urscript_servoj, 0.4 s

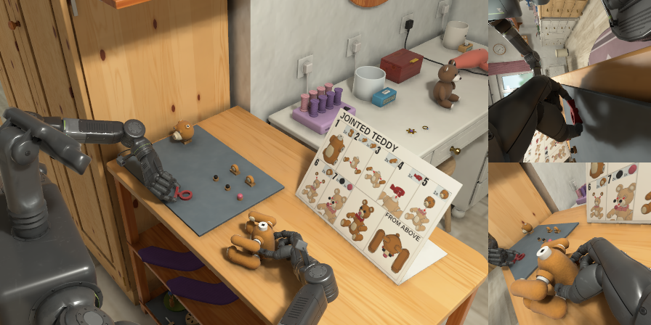R joints 61 25 -58 64 125 -53 -6, 549 16 41, -47 78 -40, 84 53 4, 28, tips 21 18 124, 14 78 126, 7 45 63, -10 43 56, -22 42 51. L joints 61 82 -72 93 147 -64 -157, 431 357 25, 62 -44 -65, 58 82 0, 30, tips 16 -15 124, 15 -76 125, 7 -44 72, -10 -40 64, -21 -39 58. Torso joints 212. Base. Camera 27 -764 1028, 40 69 -61, 86 -51 -1
servoj([1.0631, 0.4344, -1.0065, 1.1136, 2.1868, -0.9320, -0.1029]) # right
rq_move(180) # right
set_thumb([0.021, 0.018, 0.124]) # right
set_index([0.014, 0.078, 0.126]) # right
set_middle([0.007, 0.045, 0.063]) # right
set_ring([-0.010, 0.043, 0.056]) # right
set_little([-0.022, 0.042, 0.051]) # right
servoj([1.0686, 1.4338, -1.2520, 1.6217, 2.5570, -1.1144, -2.7340]) # left
rq_move(177) # left
set_thumb([0.016, -0.015, 0.124]) # left
set_index([0.015, -0.076, 0.125]) # left
set_middle([0.007, -0.044, 0.072]) # left
set_ring([-0.010, -0.040, 0.064]) # left
set_little([-0.021, -0.039, 0.058]) # left
set_torso([0.212])
set_base([0.000, 0.000, 0.0000])

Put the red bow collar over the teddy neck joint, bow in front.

servoj([1.0639, 0.4328, -1.0089, 1.1094, 2.1857, -0.9343, -0.1003]) # right
rq_move(220) # right
set_thumb([0.022, 0.035, 0.121]) # right
set_index([0.016, 0.060, 0.123]) # right
set_ring([-0.010, 0.043, 0.055]) # right
servoj([1.1781, 1.3899, -1.1947, 1.6887, 2.4836, -1.1680, -2.5497]) # left
rq_move(215) # left
set_thumb([0.016, -0.029, 0.122]) # left
set_index([0.017, -0.061, 0.123]) # left
set_middle([0.007, -0.044, 0.067]) # left
set_ring([-0.010, -0.040, 0.059]) # left
set_little([-0.020, -0.040, 0.055]) # left
set_base([0.000, 0.000, 0.0003])
